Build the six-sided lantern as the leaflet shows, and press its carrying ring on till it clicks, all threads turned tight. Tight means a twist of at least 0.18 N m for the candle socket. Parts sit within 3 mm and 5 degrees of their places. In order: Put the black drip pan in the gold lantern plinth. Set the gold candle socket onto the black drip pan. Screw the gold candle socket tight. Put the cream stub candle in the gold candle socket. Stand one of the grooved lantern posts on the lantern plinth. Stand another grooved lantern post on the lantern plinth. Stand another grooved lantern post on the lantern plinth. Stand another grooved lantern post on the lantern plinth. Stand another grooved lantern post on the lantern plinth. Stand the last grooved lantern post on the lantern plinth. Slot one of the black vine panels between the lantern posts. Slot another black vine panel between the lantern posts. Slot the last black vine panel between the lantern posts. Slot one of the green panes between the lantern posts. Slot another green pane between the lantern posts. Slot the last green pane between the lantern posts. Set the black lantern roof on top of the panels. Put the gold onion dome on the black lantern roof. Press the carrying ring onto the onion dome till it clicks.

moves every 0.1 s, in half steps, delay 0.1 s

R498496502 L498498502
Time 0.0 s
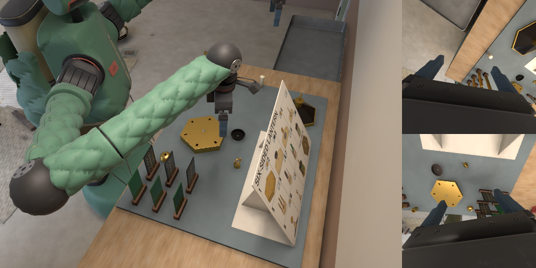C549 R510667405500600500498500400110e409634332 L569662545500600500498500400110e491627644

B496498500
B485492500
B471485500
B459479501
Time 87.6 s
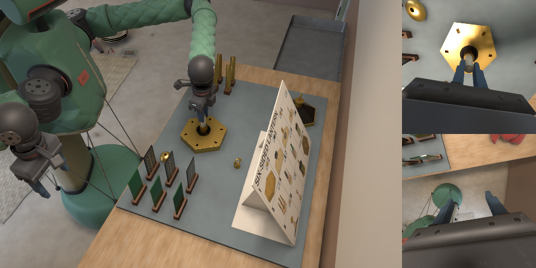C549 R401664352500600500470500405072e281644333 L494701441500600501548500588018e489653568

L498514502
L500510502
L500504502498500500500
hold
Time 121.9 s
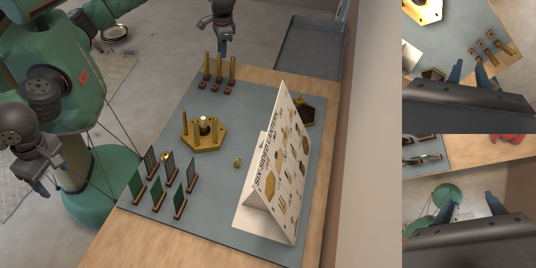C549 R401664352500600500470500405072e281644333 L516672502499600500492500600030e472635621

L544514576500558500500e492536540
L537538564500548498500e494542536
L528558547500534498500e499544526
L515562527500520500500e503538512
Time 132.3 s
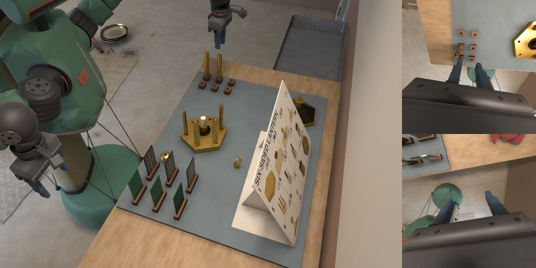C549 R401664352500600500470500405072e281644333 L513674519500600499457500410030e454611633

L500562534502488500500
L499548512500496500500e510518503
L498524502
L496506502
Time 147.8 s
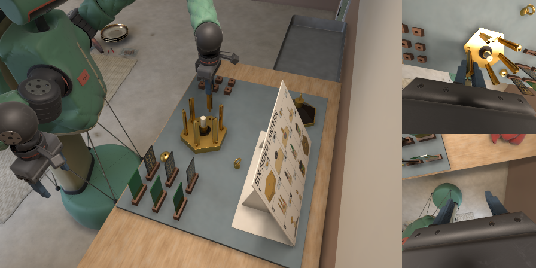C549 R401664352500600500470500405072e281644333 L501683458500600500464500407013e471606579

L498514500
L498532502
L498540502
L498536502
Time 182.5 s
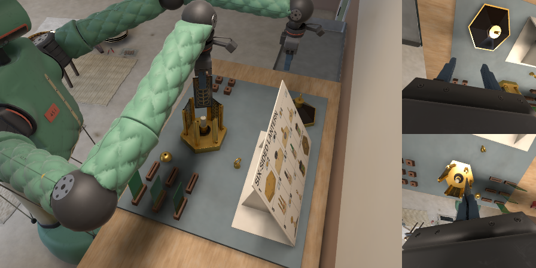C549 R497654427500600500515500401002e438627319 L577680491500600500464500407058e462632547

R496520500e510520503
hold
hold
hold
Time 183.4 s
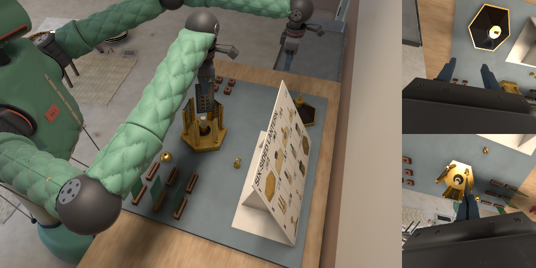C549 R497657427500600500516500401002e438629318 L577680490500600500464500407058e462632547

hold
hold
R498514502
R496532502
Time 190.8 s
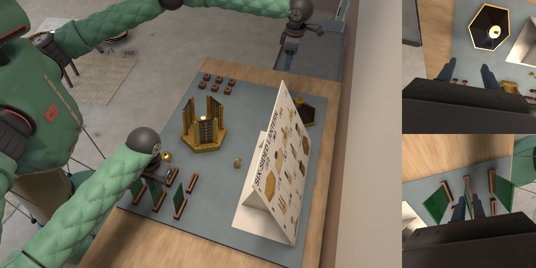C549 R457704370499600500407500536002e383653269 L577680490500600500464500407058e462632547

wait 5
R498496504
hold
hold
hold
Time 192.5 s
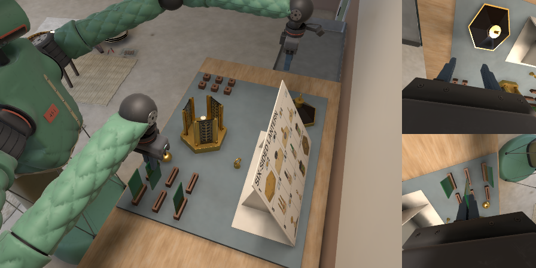C549 R460675376500600500409500542002e389639274 L577680490500600500464500407058e462632547

R532446584500528500500e579444558
R534458590500530498500e579446564
R533462592500530498500e579448570
R533462592500530500500e576452572
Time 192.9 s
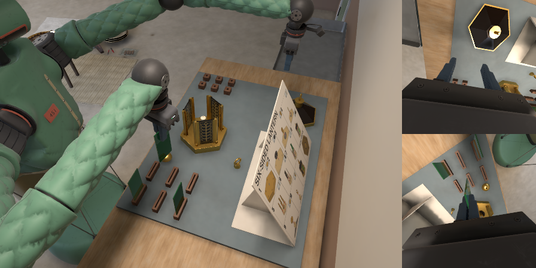C549 R467665395500600499421500561002e404626287 L577680490500600500464500407058e462632547

R533462592500532500500e572452576
R533464594500532498500e568452580
R533464592500532498500e562456579
R533462592500532500500e562458585
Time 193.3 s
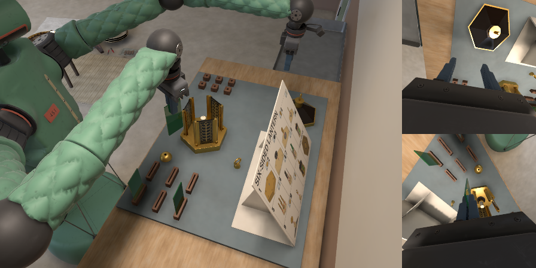C549 R475658414499600499438500578002e417615304 L577680490500600500464500407058e462632547

R533462592500532500500e558460587
R535462592500530498500e554462589
R535462592500530498500e551464591
R533462594500532500500e549468595
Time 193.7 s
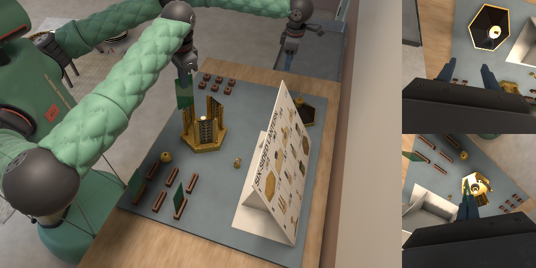C549 R483650434499600499458500591002e427605322 L577680490500600500464500407058e462632547

R533468592502532500500e545472594
R532478590500530498500
R528510576500526498500
R519544555500520498500
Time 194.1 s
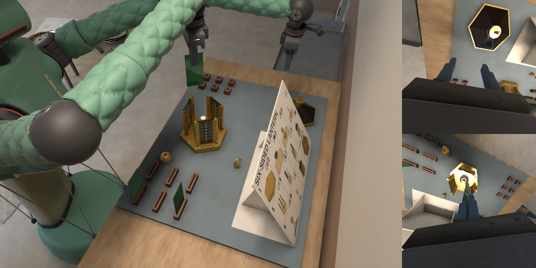C549 R490647453499600499479501598002e434598340 L577680491500600500464500407058e462632547

R511554529502512500500
R503544510
R498522498
hold
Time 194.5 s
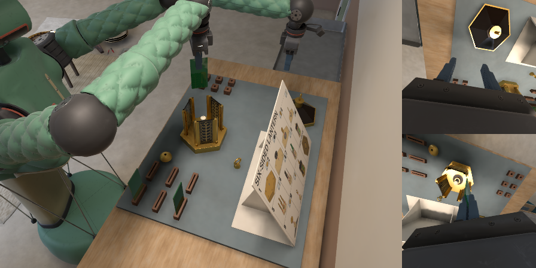C549 R492657457499600500484500599002e437601343 L577680491500600500464500407058e462632547

hold
hold
hold
R498498500
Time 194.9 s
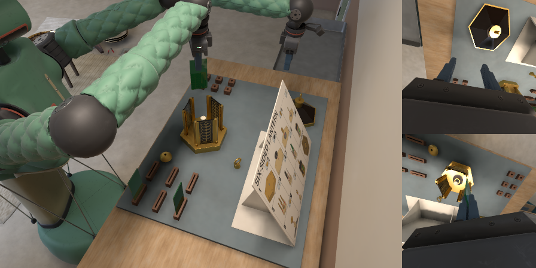C549 R492657457499600500484500599002e437601343 L577680491500600500464500407058e462632547

R498498498
R498498498
R498498498
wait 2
R498516500
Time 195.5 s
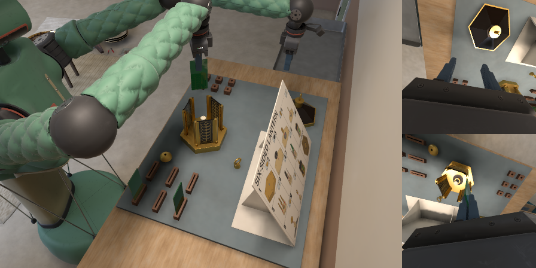C549 R492657457499600500484500599002e437602343 L577680491500600500464500407058e462632547

R498534498e516520505
R498536498
R498528500500500498500
R498520500
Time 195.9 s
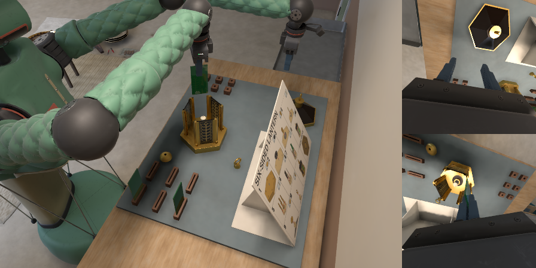C549 R492664457499600500484500599002e439604342 L577680491500600500464500407058e462632547

R498512500
R498508500
R496508500
R498504498
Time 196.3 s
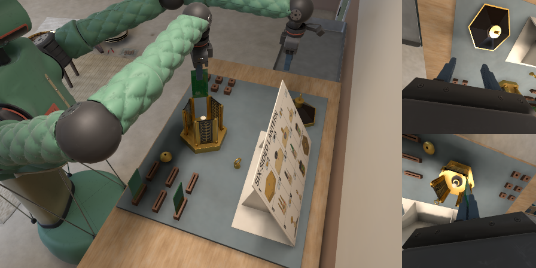C549 R492667457499600500484500599002e439605342 L577680491500600500464500407058e462632547

R498500498
hold
hold
R498518500
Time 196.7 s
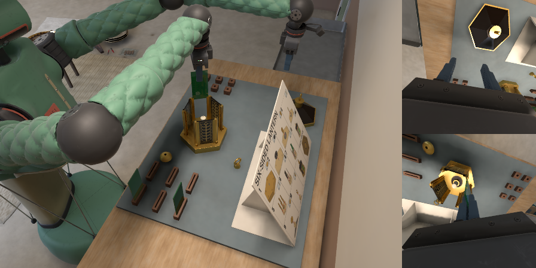C549 R492668457499600500484500599002e439605342 L577680491500600500464500407058e462632547

R498540500
R498558500
R498562500e522532505
R498566500
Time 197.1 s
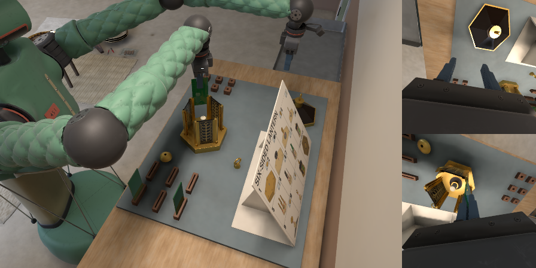C549 R492680457499600500484500599002e442610342 L577680491500600500464500407058e462632547

R496562500
R496562498
R498558498
R498540500
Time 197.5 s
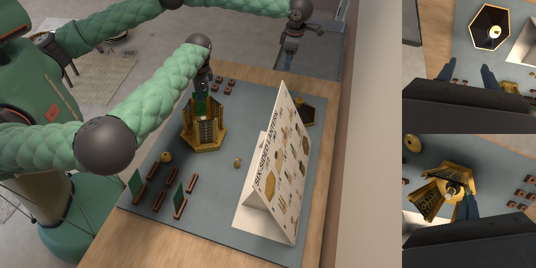C549 R492694457499600500484500599002e445615341 L577680491500600500464500407058e462632547

R496526500
R496510500
R498500500
hold
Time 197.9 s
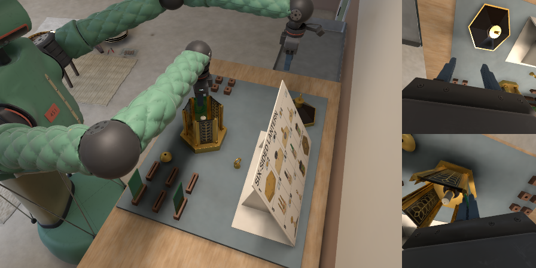C549 R492697457500600500484500599002e446617341 L577680491500600500464500407058e462632547

hold
R498498500500500500520 L498498500
hold
hold
hold
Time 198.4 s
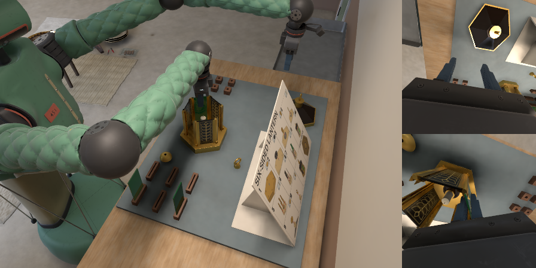C549 R492698457499600500484500599022e446617341 L577680491500600500464500407058e462632547

R498496500
hold
hold
hold
R498476500
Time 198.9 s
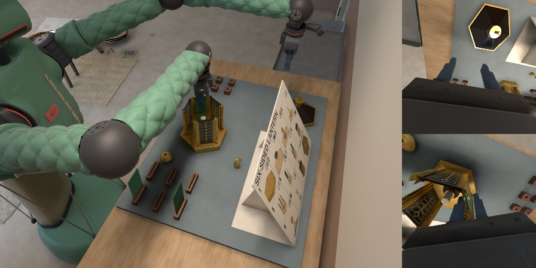C549 R492698457499600500484500599022e446617341 L577680491500600500464500407058e462632547

R498450498e496486506
R496420496500498500500
R495406488500496500500
R492410464500488500500
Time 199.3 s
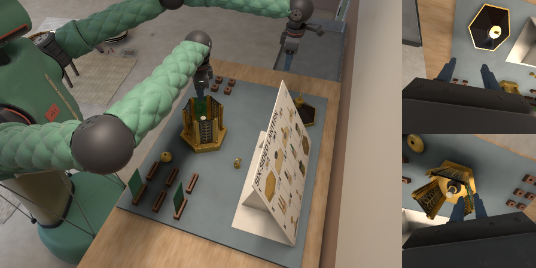C549 R492683456500600500483500598022e442611340 L577680491500600500464500407058e462632547

R487428435500480500500
R482458413500474500500e467512432
R479484399500470500500e464526420
R477500395500466500500e464538416
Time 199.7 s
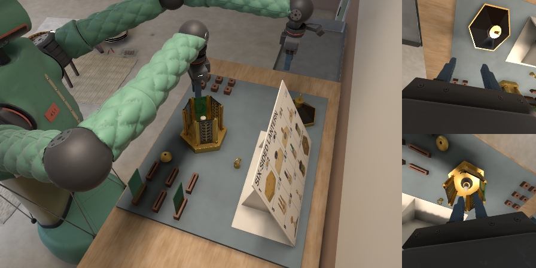C549 R489673438500600500465500594022e433611325 L577680491500600500464500407058e462632547

R477502397500466500503e462542418
R479502395500466500500e460544420
R479504397498466500500e458546424
R477504397498466500500e454546428
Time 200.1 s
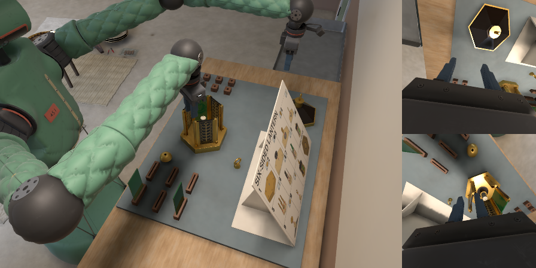C549 R485674418500600500445500583025e425617310 L577680491500600500464500407058e462632547

R477504397500466500500e449548429
R479502397500466502500e447546433
R479502399498466502500e447542439
R479502401498468500500e447546443
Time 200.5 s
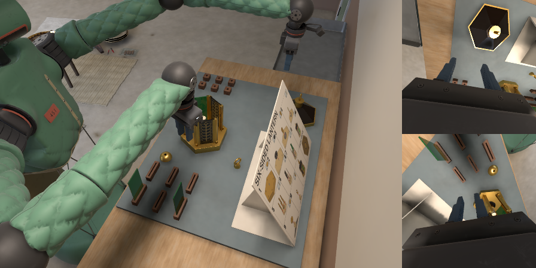C549 R480676392500600500423500564025e408628289 L577680490500600500464500407058e462632547

R479504401500468500500e443546445
R479510401500468500500
R481518405500468500500
R484542425498474500500
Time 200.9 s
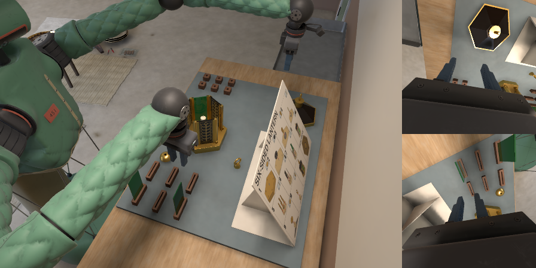C549 R476679371500600501410500544025e393639276 L577680490500600500464500407058e462632547

R487562447498482500500
R493560474e489528487
R496546492500496500500
R498522502
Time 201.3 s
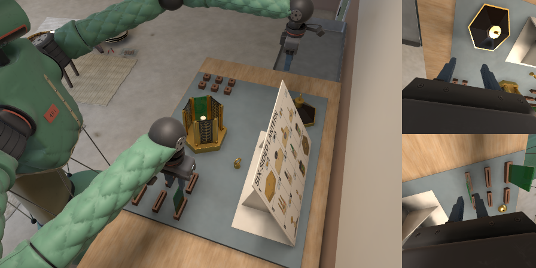C549 R475691363500600500407500535025e388646272 L577680490500600500464500407058e462632547

R498506502
hold
hold
hold
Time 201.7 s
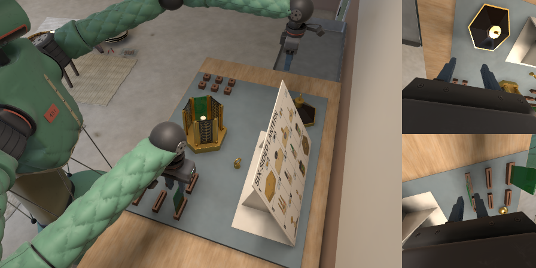C549 R475692363500600500406500535025e387646272 L577680490500600500464500407058e462632547

hold
R498494504
R498494506
hold
hold
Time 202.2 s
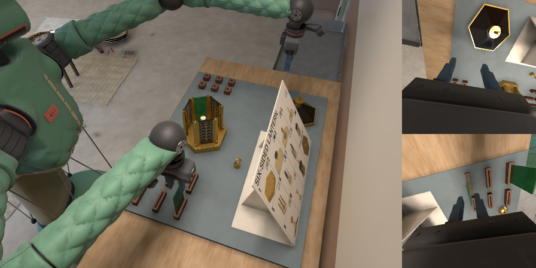C549 R475692363500600500406500535025e388646272 L577680490500600500464500407058e462632547

hold
R498512502500500500495
R498528504500502500493
R498538504
R498540504
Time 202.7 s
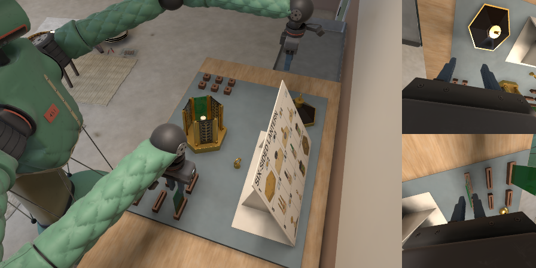C549 R475696364500600500407500536018e388648272 L577680490500600500464500407058e462632547

R498536502
R496528502
R498514502e510500504
hold
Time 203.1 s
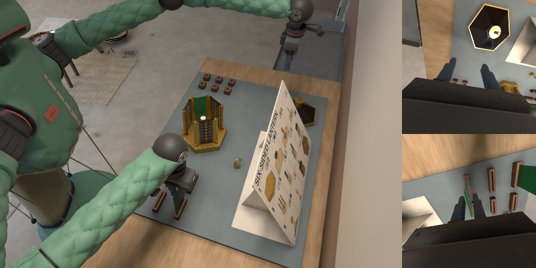C549 R475704364500600500407500536018e388650271 L577680490500600500464500407058e462632547

hold
R498496502498500500482
hold
R498496502
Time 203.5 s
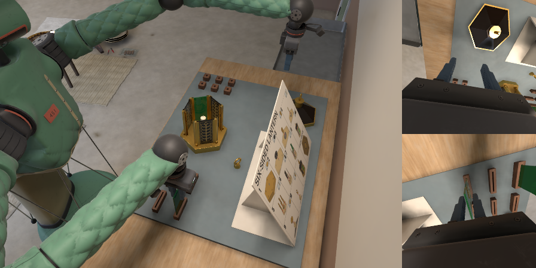C549 R475705364500600500407500536014e388650272 L577680490500600500464500407058e462632547

hold
hold
hold
R498476502
R498452502
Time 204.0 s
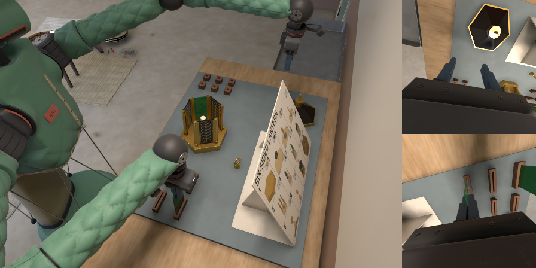C549 R475704364500600500407500536002e388649272 L577680490500600500464500407058e462632547

R498424504
R500408506e515472513
R505400518e525458521
R512404535e539452530
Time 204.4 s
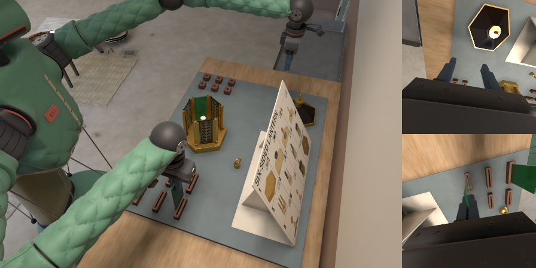C549 R475688364500600500407500536002e390643274 L577680490500600500464500407058e462632547

R523416555e556452541
R531432570e569452552
R534444580e575456558
R536454582e575462560
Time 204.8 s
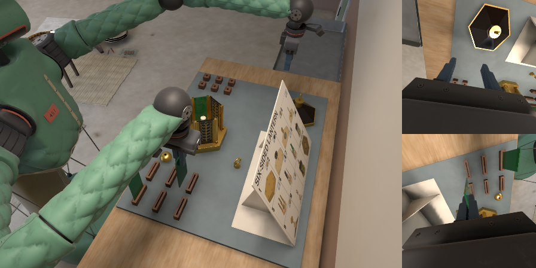C549 R481671377500600499407500536002e401632283 L577680491500600500464500407058e462632547

R536456586e575460566
R536454586e573460570
R534456584e568464572
R536456584e566468573
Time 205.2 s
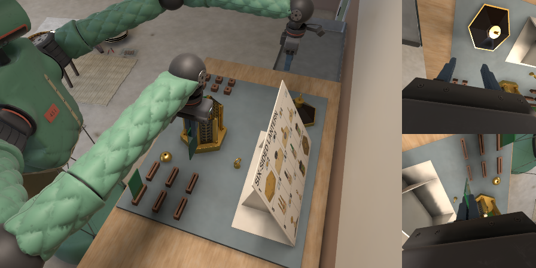C549 R489662395499600499407500536002e415622297 L577680490500600500464500407058e462632547

R536456586e566470577
R538454588e566470583
R538454586e562472585
R536456584e558476585
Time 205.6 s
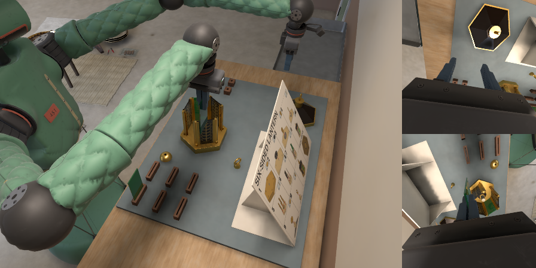C549 R498653413499600499407500536002e426614313 L577680490500600500464500407058e462632547

R536460586e558480589
R536470584e556486587
R530504574e550502573
R521538555e545520552
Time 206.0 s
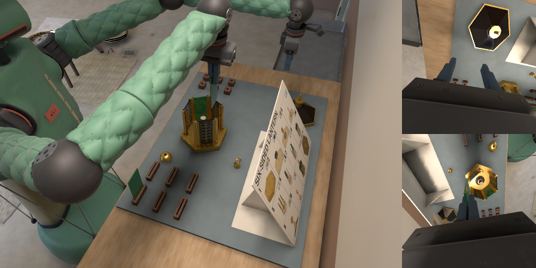C549 R506647431499600499407500536002e436610330 L577680491500600500464500407058e462632547

R511550529e533528526
R503544510
R498522498
R496504498
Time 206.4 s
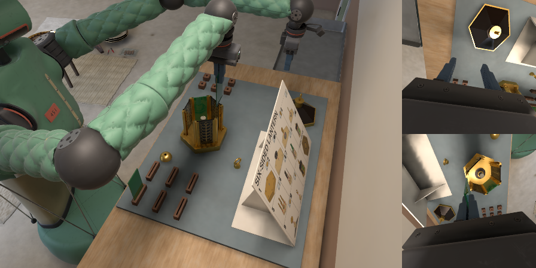C549 R509657437500600499407500536002e439613332 L577680491500600500464500407058e462632547

hold
hold
hold
R498498500
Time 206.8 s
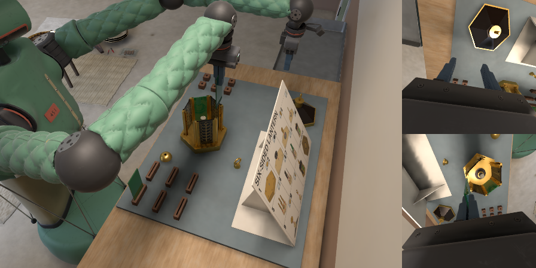C549 R508657437500600499407500536002e439613332 L577680491500600500464500407058e462632547

R496498498
R496498496
R498498498
hold
